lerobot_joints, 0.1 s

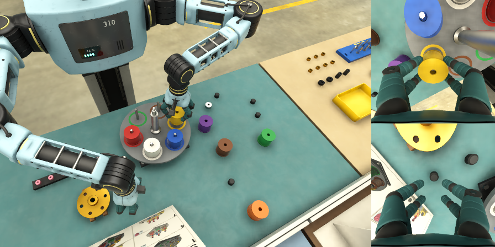R joints 87 20 -99 72 -90 79 82, 544 -85 58, 0 0 -100, -87 50 0, 33, tips 19 -25 131, 19 24 131, -19 24 131, -19 -24 131. L joints 95 58 -99 134 -92 85 -53, 341 169 114, 0 1 -100, -64 -77 -1, 36, tips 19 26 130, 19 -26 130, -19 -26 130, -19 26 130. Torso joints 730. Base. Camera 751 -51 783, -45 29 -84, 44 89 7
{"right_j1.pos": 86.5, "right_j2.pos": 20.1, "right_j3.pos": -99.3, "right_j4.pos": 72.3, "right_j5.pos": -90.3, "right_j6.pos": 79.0, "right_j7.pos": 82.2, "right_grip.pos": 29, "right_thumb_x.pos": 18.5, "right_thumb_y.pos": -24.6, "right_thumb_z.pos": 131.0, "right_index_x.pos": 18.6, "right_index_y.pos": 24.2, "right_index_z.pos": 130.8, "right_middle_x.pos": -18.6, "right_middle_y.pos": 24.4, "right_middle_z.pos": 131.3, "right_ring_x.pos": -18.6, "right_ring_y.pos": -23.9, "right_ring_z.pos": 131.3, "left_j1.pos": 94.5, "left_j2.pos": 57.8, "left_j3.pos": -99.4, "left_j4.pos": 134.4, "left_j5.pos": -92.4, "left_j6.pos": 84.9, "left_j7.pos": -53.2, "left_grip.pos": 32, "left_thumb_x.pos": 19.0, "left_thumb_y.pos": 26.0, "left_thumb_z.pos": 129.7, "left_index_x.pos": 18.6, "left_index_y.pos": -26.3, "left_index_z.pos": 130.2, "left_middle_x.pos": -18.6, "left_middle_y.pos": -26.3, "left_middle_z.pos": 130.2, "left_ring_x.pos": -18.6, "left_ring_y.pos": 26.4, "left_ring_z.pos": 130.3, "t1.pos": 729.8, "forward.pos": 0.0, "left.pos": 0.0, "turn_left.pos": 0.0}

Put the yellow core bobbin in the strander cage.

{"right_j1.pos": 86.5, "right_j2.pos": 20.2, "right_j3.pos": -99.3, "right_j4.pos": 72.3, "right_j5.pos": -90.3, "right_j6.pos": 79.0, "right_j7.pos": 82.2, "right_grip.pos": 29, "right_thumb_x.pos": 18.5, "right_thumb_y.pos": -24.8, "right_thumb_z.pos": 131.0, "right_index_x.pos": 18.6, "right_index_y.pos": 24.2, "right_index_z.pos": 130.6, "right_middle_x.pos": -18.6, "right_middle_y.pos": 25.0, "right_middle_z.pos": 130.7, "right_ring_x.pos": -18.6, "right_ring_y.pos": -24.4, "right_ring_z.pos": 130.9, "left_j1.pos": 92.2, "left_j2.pos": 57.6, "left_j3.pos": -101.2, "left_j4.pos": 134.1, "left_j5.pos": -96.0, "left_j6.pos": 82.9, "left_j7.pos": -53.0, "left_grip.pos": 19, "left_thumb_x.pos": 17.9, "left_thumb_y.pos": 7.9, "left_thumb_z.pos": 124.5, "left_index_x.pos": 21.6, "left_index_y.pos": 4.5, "left_index_z.pos": 117.2, "left_middle_x.pos": -15.6, "left_middle_y.pos": 5.5, "left_middle_z.pos": 117.2, "left_ring_x.pos": -15.6, "left_ring_y.pos": -4.6, "left_ring_z.pos": 117.3, "t1.pos": 729.9, "forward.pos": 0.0, "left.pos": 0.0, "turn_left.pos": 0.0}
